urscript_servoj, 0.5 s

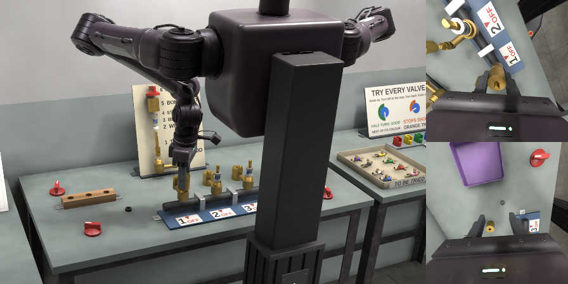R joints 97 62 -122 121 -66 -10 62, 365 -257 156, 0 0 -100, -100 10 0, 54. L joints 90 28 -128 128 -58 -23 56, 263 115 110, 0 0 -100, -80 60 0, 35. Torso joints 846. Base. Camera -1121 741 896, 82 -42 -40, -43 -90 6
servoj([1.6985, 1.0791, -2.1251, 2.1190, -1.1534, -0.1761, 1.0849]) # right
rq_move(130) # right
servoj([1.5721, 0.4942, -2.2382, 2.2376, -1.0148, -0.3937, 0.9815]) # left
rq_move(175) # left
set_torso([0.846])
set_base([0.000, 0.000, 0.0000])

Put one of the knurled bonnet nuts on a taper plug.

servoj([1.6963, 1.0780, -2.1265, 2.1175, -1.1509, -0.1778, 1.0840]) # right
servoj([1.5595, 0.4946, -2.2325, 2.2307, -1.0209, -0.3986, -0.1074]) # left
rq_move(184) # left
set_base([0.000, 0.000, 0.0001])
